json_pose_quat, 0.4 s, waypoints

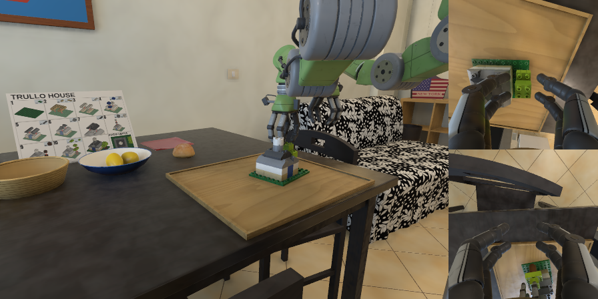R 477 -339 150, 0 0 -100, -100 2 0, 45, tips 18 -30 146, 18 30 147, -18 30 146, -18 -30 147. L 461 -102 111, 1 1 -100, 19 -98 0, 43, tips 19 30 147, 18 -29 147, -18 -29 146, -18 29 147. Base. Camera -137 540 303, 80 -54 -26, -56 -83 -1
{"right": {"position": [0.477, -0.339, 0.150], "rotation": [0.000, -0.701, 0.713, 0.002], "gripper": 0.045, "thumb": [0.018, -0.030, 0.146], "index": [0.018, 0.030, 0.147], "middle": [-0.018, 0.030, 0.146], "ring": [-0.018, -0.030, 0.147]}, "left": {"position": [0.461, -0.102, 0.111], "rotation": [0.002, -0.995, -0.097, -0.004], "gripper": 0.043, "thumb": [0.019, 0.030, 0.147], "index": [0.018, -0.029, 0.147], "middle": [-0.018, -0.029, 0.146], "ring": [-0.018, 0.029, 0.147]}, "base": [0.000, 0.000, 0.000]}

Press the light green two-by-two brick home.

{"right": {"gripper": 0.044}, "left": {"position": [0.463, -0.102, 0.117], "rotation": [-0.002, -0.995, -0.097, 0.000], "index": [0.018, -0.030, 0.146]}}
